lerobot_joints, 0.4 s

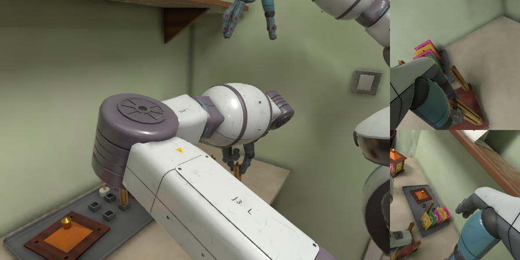R joints 28 123 43 84 134 -85 -12, 598 -417 1397, 0 0 -100, 82 57 0, 119, tips 21 -14 152, 30 130 154, 6 130 155. L joints 144 -3 -91 105 75 -91 111, 554 -317 981, -8 -8 -99, -100 -2 8, 6, tips 21 -39 153, 24 -73 155, 9 -56 79. Torso joints 290. Base. Camera 283 417 1411, 48 -80 -37, -85 -53 4
{"right_j1.pos": 28.1, "right_j2.pos": 123.2, "right_j3.pos": 42.9, "right_j4.pos": 84.5, "right_j5.pos": 134.3, "right_j6.pos": -85.3, "right_j7.pos": -12.4, "right_grip.pos": 100, "right_thumb_x.pos": 21.3, "right_thumb_y.pos": -13.6, "right_thumb_z.pos": 151.9, "right_index_x.pos": 29.9, "right_index_y.pos": 129.6, "right_index_z.pos": 153.6, "right_middle_x.pos": 5.8, "right_middle_y.pos": 130.3, "right_middle_z.pos": 154.5, "left_j1.pos": 144.0, "left_j2.pos": -3.0, "left_j3.pos": -90.7, "left_j4.pos": 104.8, "left_j5.pos": 75.4, "left_j6.pos": -90.9, "left_j7.pos": 111.0, "left_grip.pos": 5, "left_thumb_x.pos": 21.5, "left_thumb_y.pos": -38.6, "left_thumb_z.pos": 153.0, "left_index_x.pos": 23.9, "left_index_y.pos": -73.2, "left_index_z.pos": 155.2, "left_middle_x.pos": 9.0, "left_middle_y.pos": -56.0, "left_middle_z.pos": 78.5, "t1.pos": 290.0, "forward.pos": 0.0, "left.pos": 0.0, "turn_left.pos": 0.0}

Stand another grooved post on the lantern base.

{"right_j1.pos": 28.1, "right_j2.pos": 123.3, "right_j3.pos": 42.9, "right_j4.pos": 84.5, "right_j5.pos": 134.4, "right_j6.pos": -85.3, "right_j7.pos": -12.4, "right_grip.pos": 100, "right_thumb_x.pos": 21.2, "right_thumb_y.pos": -13.5, "right_thumb_z.pos": 151.9, "right_index_x.pos": 30.0, "right_index_y.pos": 129.5, "right_index_z.pos": 153.6, "right_middle_x.pos": 5.7, "right_middle_y.pos": 130.2, "right_middle_z.pos": 154.5, "left_j1.pos": 145.8, "left_j2.pos": -5.4, "left_j3.pos": -92.1, "left_j4.pos": 104.5, "left_j5.pos": 75.3, "left_j6.pos": -92.1, "left_j7.pos": 112.2, "left_grip.pos": 0, "left_thumb_x.pos": 23.3, "left_thumb_y.pos": -50.6, "left_thumb_z.pos": 150.0, "left_index_x.pos": 26.0, "left_index_y.pos": -61.6, "left_index_z.pos": 151.4, "left_middle_x.pos": 9.0, "left_middle_y.pos": -56.1, "left_middle_z.pos": 78.6, "t1.pos": 289.5, "forward.pos": 0.1, "left.pos": 0.0, "turn_left.pos": 0.0}
